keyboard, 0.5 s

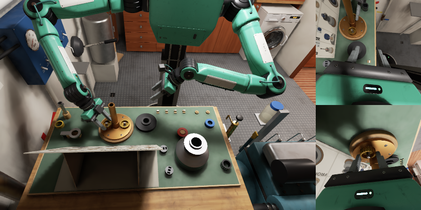R -212 719 484, 51 85 -16, 31 0 95, 48. L 16 589 577, -64 76 5, 7 -1 100, 55. Base. Camera 1685, 4 76 65, 100 -6 0

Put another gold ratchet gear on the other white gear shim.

R> d1 f1 z15
